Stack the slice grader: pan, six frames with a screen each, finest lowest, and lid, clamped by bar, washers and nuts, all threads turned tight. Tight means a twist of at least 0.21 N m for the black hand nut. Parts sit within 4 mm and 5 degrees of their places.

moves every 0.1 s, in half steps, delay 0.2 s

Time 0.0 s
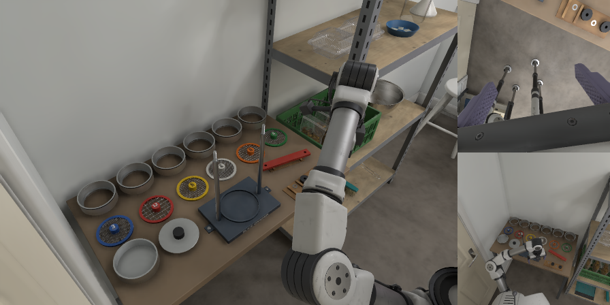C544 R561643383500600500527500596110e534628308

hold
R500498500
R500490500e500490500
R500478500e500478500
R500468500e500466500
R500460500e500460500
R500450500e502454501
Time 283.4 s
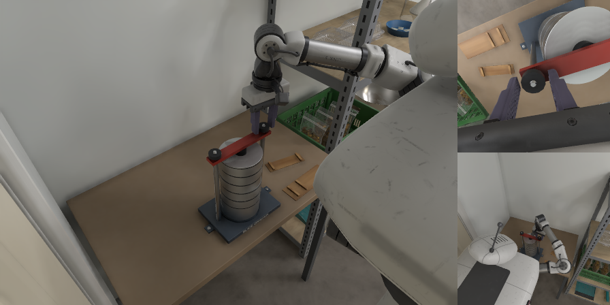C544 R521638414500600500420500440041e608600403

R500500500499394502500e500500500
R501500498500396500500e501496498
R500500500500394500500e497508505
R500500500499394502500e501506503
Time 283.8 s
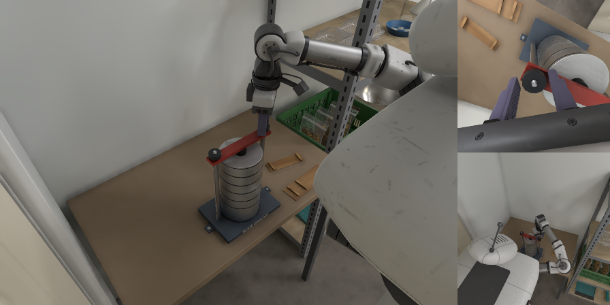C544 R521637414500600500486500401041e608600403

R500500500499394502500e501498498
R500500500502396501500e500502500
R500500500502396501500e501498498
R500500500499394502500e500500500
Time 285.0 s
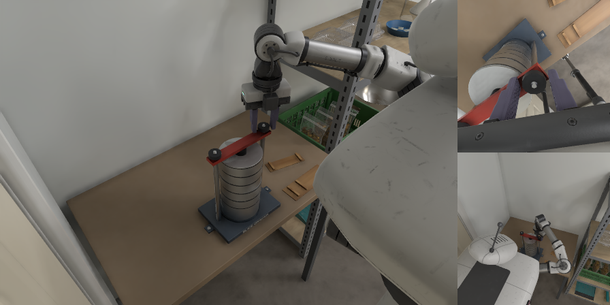C544 R521638414500600500597500523041e608601403

R500500500
hold
hold
hold
hold
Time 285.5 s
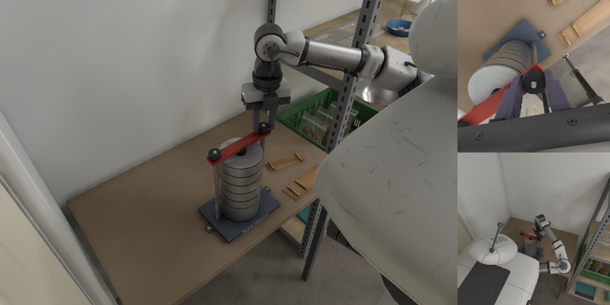C544 R522637414500600500597500523031e608601403

hold
R498500499500542500500
R498500499500586500500
R498500499500604500500e505444469
R498500499500604500500e502460479
R498500499498604499500e499478488
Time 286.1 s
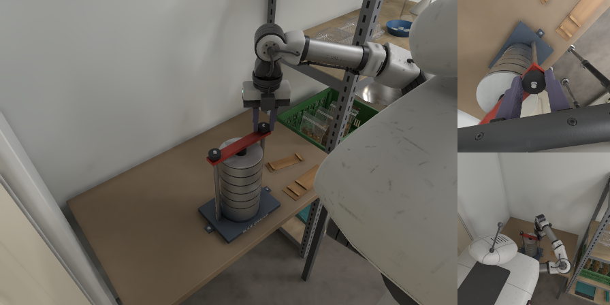C544 R522638414500600500600500493031e609597401

R498500499498604499500e498498499
R498500499499604497500e496508507
R498500499499604497500e497502505
R497500501498604499500e497504505
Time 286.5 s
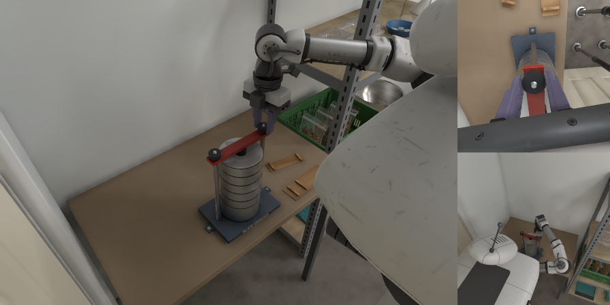C544 R522638414500600500566501425031e610591398

R497500501498604499500e497500501
R497500501498604499500e497500501
R497500501498604499500e498502504
R497500501498604499500e498496499
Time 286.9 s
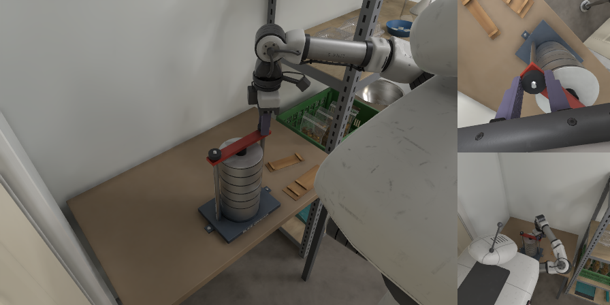C544 R522638414500600501495501400031e610592398

R497500501500606500500e499502502
R497500501500606500500e500500500
R497500501500604500500e499500502
R499500502500604500500e499502502
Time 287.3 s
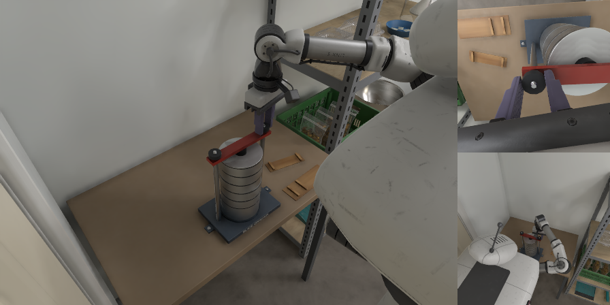C544 R522638413500600500426500432031e609592398

R499500502498604499500e498496499
R499500502498604499500e497500501
R499500502501598498500e498506504
R499500502501564498500
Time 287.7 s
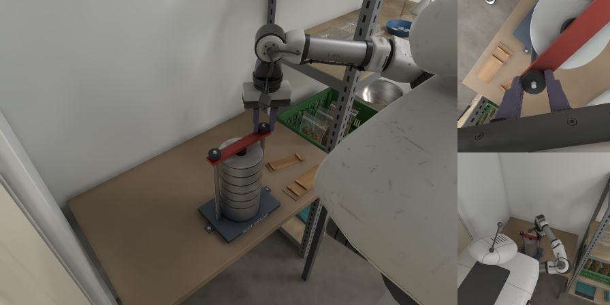C544 R522638413500600500400500502031e610591398

hold
hold
hold
R498500499500532500500e498496499
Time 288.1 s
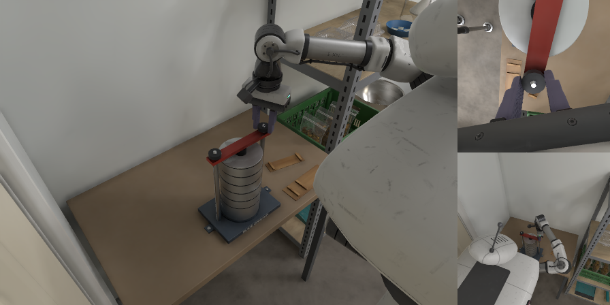C544 R522638414500600500412500547030e609591398

R498500499500558500500e500506504
R499500502500544500500
R499500502e500508504
hold
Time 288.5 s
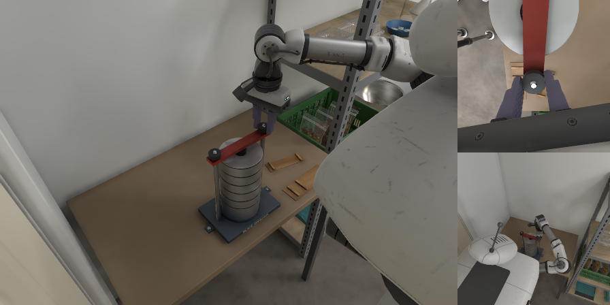C544 R522638413500600500424500565029e609592398

hold
R499500502500504500513
hold
R499500502500502500500
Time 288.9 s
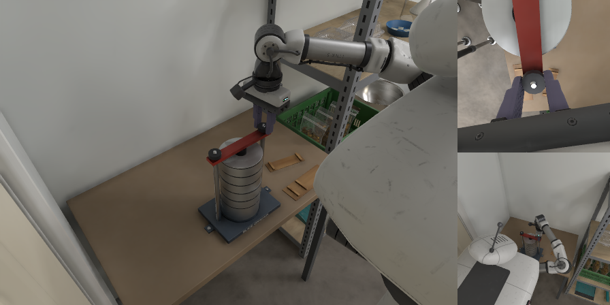C544 R522638414500600500428500569029e609593399

hold
R500498500
R501488498
R501472498
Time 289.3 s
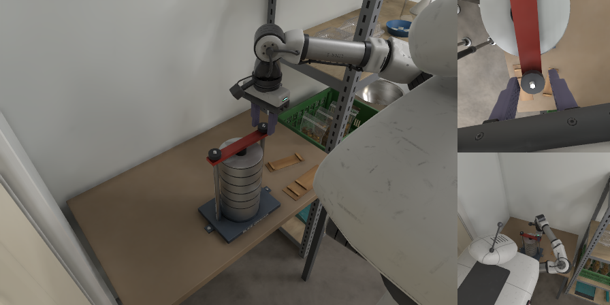C544 R521638414500600500429500570042e609593399

R504448497
R511430492e501482489
R532432479e518496484
R554446463500500500540e539504471
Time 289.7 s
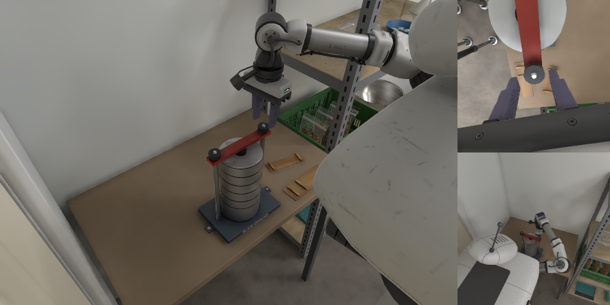C544 R522629413500600500429500570042e609590398

R571460449500500500540e556508455
R578470444498500499540e561512446
R568478450498500499540e553514452
R552486462498500499536e538514464
